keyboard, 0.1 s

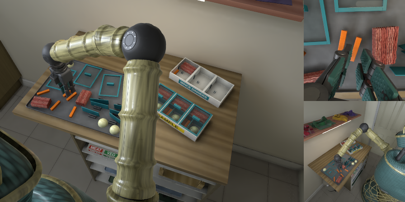R -354 886 677, 0 100 -1, 80 0 -59, 18. Base. Camera 954, 4 82 58, 100 -5 0

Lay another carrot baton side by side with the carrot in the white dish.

> f10
